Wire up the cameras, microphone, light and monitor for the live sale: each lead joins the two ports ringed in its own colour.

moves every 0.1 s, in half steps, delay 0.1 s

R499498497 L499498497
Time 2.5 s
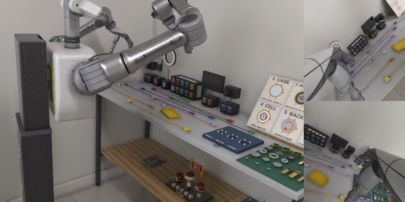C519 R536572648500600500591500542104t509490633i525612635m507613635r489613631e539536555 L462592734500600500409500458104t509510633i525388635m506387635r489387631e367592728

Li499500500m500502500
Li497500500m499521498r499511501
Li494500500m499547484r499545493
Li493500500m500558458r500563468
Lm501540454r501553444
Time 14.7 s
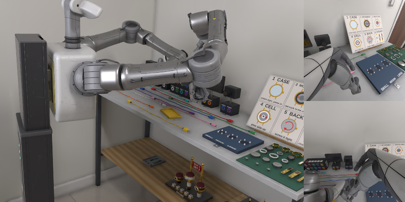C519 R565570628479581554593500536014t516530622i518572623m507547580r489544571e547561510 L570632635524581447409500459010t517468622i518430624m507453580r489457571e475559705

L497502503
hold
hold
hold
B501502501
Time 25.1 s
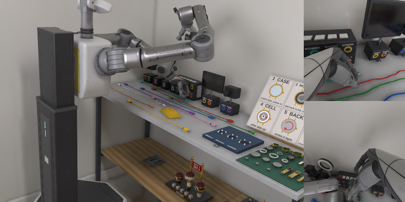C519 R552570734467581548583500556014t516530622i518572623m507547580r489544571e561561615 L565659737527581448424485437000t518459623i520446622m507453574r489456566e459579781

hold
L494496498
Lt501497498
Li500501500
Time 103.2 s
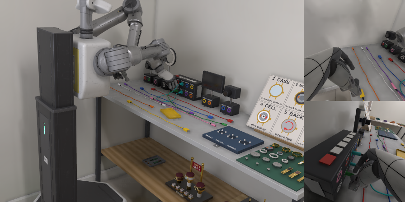C519 R543655770533591525561499421008t517535622i518570624m507547571r489545563e515578700 L469631717546581536561500421016t516473622i518426623m507453580r489456571e475529727

R454438486i499506500m500500507r500498507
R467422480i500499500m500500506r500499505e515450486
R469416479500498500500m500499505r500500503
R472434482500488500500r500500502
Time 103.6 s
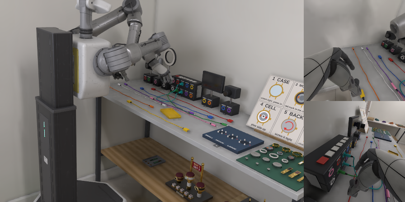C519 R536642768533591525561499421017t516528623i517575623m507547578r489543570e517566697 L469631717546581536561500421016t516473622i518426623m507453580r489456571e475529727

R475460492501476498500
R479488499503468499500
R485506506503464497500
R489516509503464497500
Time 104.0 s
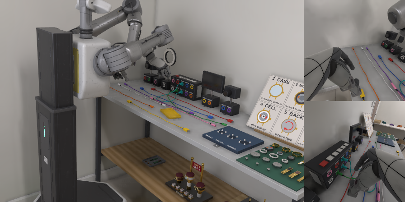C519 R531636767529590532575499434016t516528622i517574623m507547579r489543571e521559693 L469631717546581536561500421016t516473622i518426623m507453580r489456571e475529727

R489516509505464498500
R489516509504462499500
R490514509504462499500m499500501
R490512509505462498500
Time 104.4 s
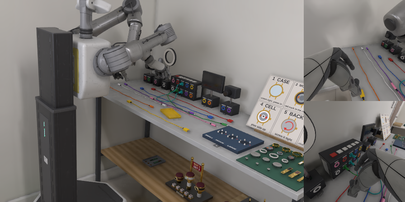C519 R528639770521589541590500456016t516528622i517574623m507547580r489543571e525557690 L469631717546581536561500421016t516473622i518426623m507453580r489456571e475529727

R490512511505464498500
R490512511504464499500
R490514511504462499500
R490514509506462500500
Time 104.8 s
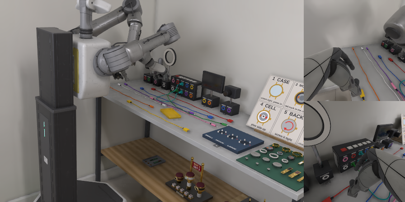C519 R526642773509587548598499482016t516528622i517574623m506547580r489543571e529557686 L469631717546581536561500421016t516473622i518426623m507453580r489456571e475529727

R490514509506462500500
R490512511506464502500
R490512511504464501500
R490512511504462501500
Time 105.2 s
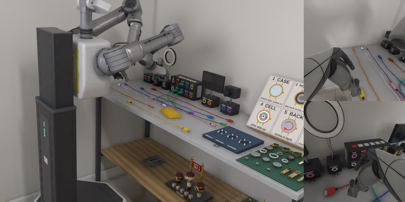C519 R523646776493585552599500513016t516528622i517574623m506547580r489543571e533558682 L469631717546581536561500421016t516473622i518426623m507453580r489456571e475529727

R490514511506462502500
R492518512506464502500
R494522513506466502500
R495526513506466502500
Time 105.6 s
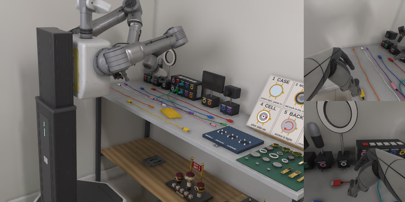C519 R521649779480584551593500536016t516528622i517574623m506547580r489543571e538561678 L469631717546581536561500421016t516473622i518426623m507453580r489456571e475529727

R495530513506468502500
R496528511504474501500
R499524510503480503500
R498514506501488503500
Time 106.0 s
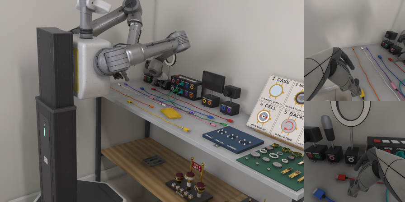C519 R520656781469582548584500555016t516528622i517574623m506547580r489543571e540567677 L469631717546581536561500421016t516473622i518426623m507453580r489456571e475529727

hold
hold
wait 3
R496498499
hold
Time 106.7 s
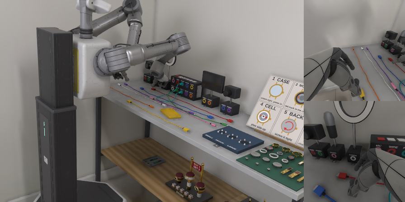C519 R520657782466581547582500558016t516528622i517574623m506547580r489543571e541567677 L469631717546581536561500421016t516473622i518426623m507453580r489456571e475529727

hold
hold
R489508520501494498500
R482520540503488499500
R479528548500488500500e465524541
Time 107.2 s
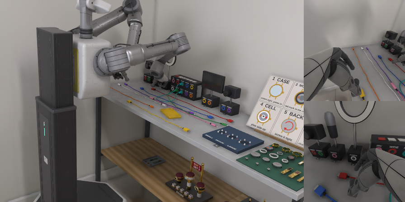C519 R518658785465581546580500560016t516528622i517574623m506547580r489543571e538569680 L469631717546581536561500421016t516473622i518426623m507453580r489456571e475529727

R482530540500490500500e465526541
R487530525e476528528
R495530509
R498518499
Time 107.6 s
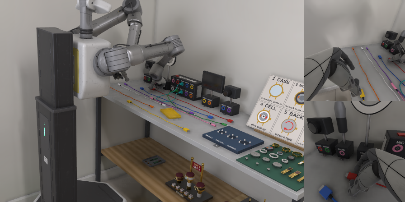C519 R516666792463581544576500565016t516528622i517574623m506547580r489543571e533574686 L469631717546581536561500421016t516473622i518426623m507453580r489456571e475529727

hold
R499504497
hold
Rt500501500i500499500
Rt501504500i501496500
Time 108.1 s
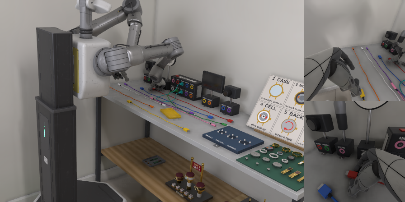C519 R515666792462581545576500565015t516529622i517574623m506547580r489543571e533575686 L469631717546581536561500421016t516473622i518426623m507453580r489456571e475529727

hold
R499502497500498500500i500496501
Rt501503501i500496501
Rt501503501i500496501
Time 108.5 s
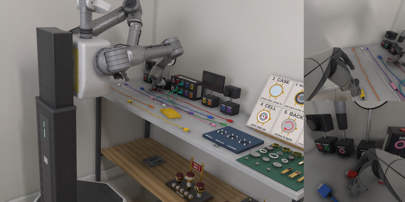C519 R516666792462581544576500565009t517533622i518570624m506546580r489543571e533575686 L469631717546581536561500421016t516473622i518426623m507453580r489456571e475529727

Rt500504500i500495500
Rt500501500i500499500
Rt500504499i500496498m500501499r500500499
Rt500508497i501492496m501500497r500500497
Rt501510497i502489495m501500496
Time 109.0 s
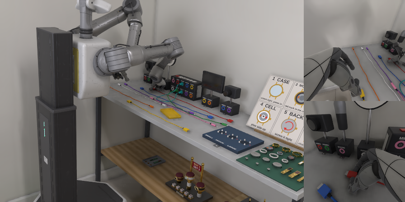C519 R516666792462581544576500565006t517535622i518567623m507547579r489543570e533575686 L469631717546581536561500421016t516473622i518426623m507453580r489456571e475529727

R498494499t501509497r500500497
R499486497t500509497m500500497r500500497
R497480497t501508498i501492497m500500497r500500497
R494476494t500505499i500496499m500500497r500500497
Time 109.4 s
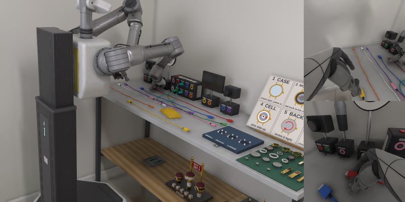C519 R515664792462581544576500565005t517535621i519566623m507547575r489543566e534573685 L469631717546581536561500421016t516473622i518426623m507453580r489456571e475529727

R490472492t500503499i500497499m500500497r500501497
R490470492m500500497
R492480493r500501498
Rt500504499m500501498r500501499
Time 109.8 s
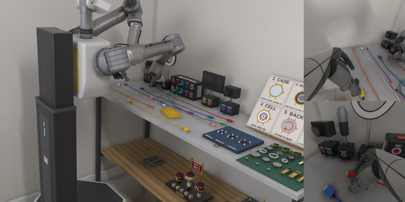C519 R514659791462581544576500565006t517535621i518567623m507547571r489545563e534569684 L469631717546581536561500421016t516473622i518426623m507453580r489456571e475529727

hold
hold
R501480490500510500500t500508498i501492497
R505460480500520500500t501514496i502486494
R510444472500526500500t501518493i503482491r500501499
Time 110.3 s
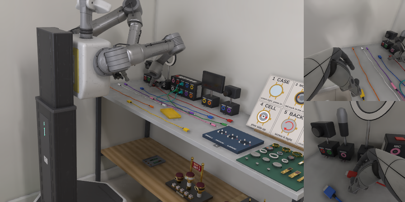C519 R515657790464581546579500561006t517535622i518567623m507548570r489545562e536567682 L469631717546581536561500421016t516473622i518426623m507453580r489456571e475529727

R511438468501530498500t502522491i504479488m500501499
R511442468500534500500t502525489i505477486e497456490
R512450470498534499500t503528487i506474484m500501498
R511464474498536499500t503531485i504471481m500500499r500500499
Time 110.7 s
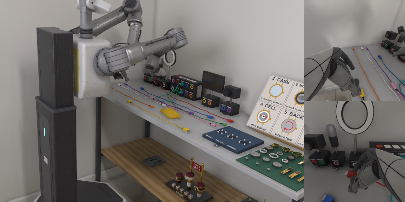C519 R518645783475581553591500542005t517536622i520566623m507549569r489546561e536558679 L469631717546581536561500421016t516473622i518426623m507453580r489456571e475529727

R511476474498536499500t504535482i507469478
R510488476498536499500t504535481
R512496477500538500500t504534482i507468478
R512500479500538500500t504534482
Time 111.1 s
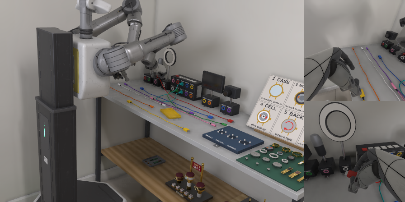C519 R521641779490581557598500517005t517536622i519566623m507549568r489546560e534555681 L469631717546581536561500421016t516473622i518426623m507453580r489456571e475529727

R512500479498538499500t504534482
R512500479498536499500t504534481
R512500479498536499500t504534481
R514500477498538499500t504534481
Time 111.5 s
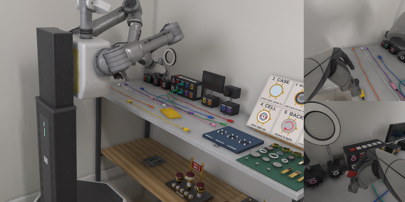C519 R525641774505581558600500491005t517536622i519566623m507549568r489546560e530556684 L469631717546581536561500421016t516473622i518426623m507453580r489456571e475529727

R512500479500538500500t504534481
R513498479501538498500t504534481
R513498479499536497500t504532483i507470480m500500499r500501500
R512500479498536499500t503527486i506474484r500501499
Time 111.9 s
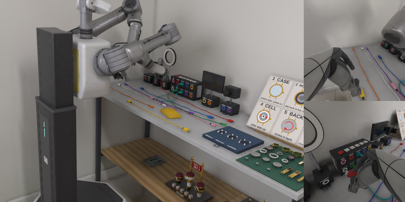C519 R529641769521581554593500464005t517536622i519566623m507549568r489546560e527558688 L469631717546581536561500421016t516473622i518426623m507453580r489456571e475529727

R513500479500536500500t502526488i505475486
R513498481500536500500t502521491i504480490m500501499
R513498481500536500500t501516494i503485493
R515500482500534500500t501516494
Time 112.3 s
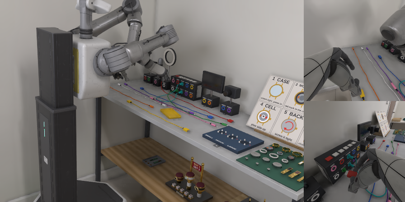C519 R532641765534581547581500441005t517536622i518566623m507549567r489547559e525561691 L469631717546581536561500421016t516473622i518426623m507453580r489456571e475529727

R516500484500532500500t501516494m500499501
R522500491500530500500t501516494
R527504496498526499500t501516493r500500501
R533512507498518499500t501518492i503483491
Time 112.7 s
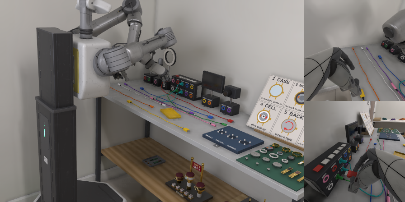C519 R537641762544582538565500424005t517536622i519566623m507549567r489547559e523565693 L469631717546581536561500421016t516473622i518426623m507453580r489456571e475529727

R540516520t501521491i503479489
R538518526503502499500t502525489i504476487
R532516524t503528487i503474484
R519508513500500500500t503531484i502471480
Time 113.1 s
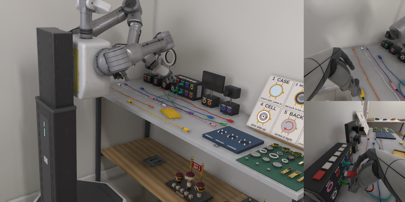C519 R546646767546582534560500420005t517536622i519566623m507549567r489547560e521571695 L469631717546581536561500421016t516473622i518426623m507453580r489456571e475529727

Rt504534481i507468478
R498498499t504533482i507470480
Rt503528486i505474484m500501499r500500499
Rt502523490i504479488m500501498r499501498
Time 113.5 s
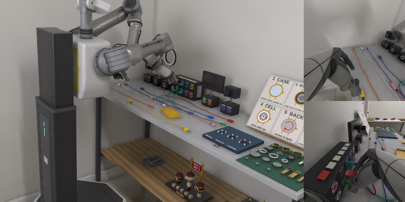C519 R547646768546582534560500420005t517536622i519566623m507549567r489547560e520572696 L469631717546581536561500421016t516473622i518426623m507453580r489456571e475529727

R500498500499500502500t501518493i503484492
R501496503496500505500t501516493i502485493
R501496504496500507500t501516493m500500501r500500501
R501496504496502507500t501516493i503485493
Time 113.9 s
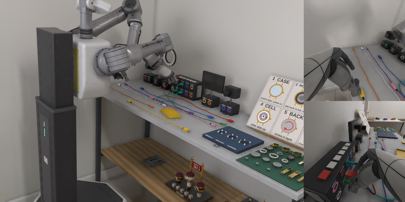C519 R547646768544583533560500420006t517536622i518566623m507550566r488548559e520572696 L469631717546581536561500421016t516473622i518426623m507453580r489456571e475529727

R501496503496500507500t501516494m500499502r500499501
R501496503496500505500t501517494
R505496504t501517494
R507498504t501516493
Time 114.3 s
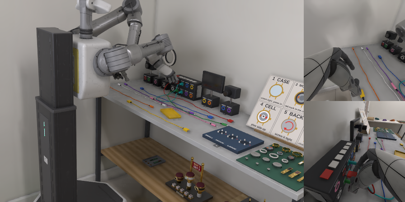C519 R547646769541586530559500420005t517536622i519566623m507549568r488547560e519573697 L469631717546581536561500421016t516473622i518426623m507453580r489456571e475529727

R506500500t501516493
R506502496t501516494
R509504492t502520492i503482491
R509504492t502524490i504479488
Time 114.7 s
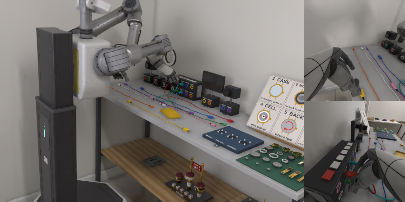C519 R549646769541586530560500420005t517536621i519566623m507549568r488547560e520573696 L469631717546581536561500421016t516473622i518426623m507453580r489456571e475529727

R507504498t503527488i505476486
R503500503t503530485i506473483
R504498506t504533483i507470480
R506498508t504535482i507469479
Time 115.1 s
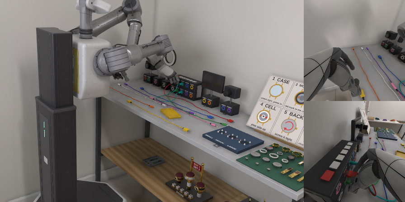C519 R549646769541586530560500420005t517536621i518566623m507549568r488547560e519574697 L469631717546581536561500421016t516473622i518426623m507453580r489456571e475529727

Rt504535482
Rt504534482
Rt504534482i507468478
Rt504534482
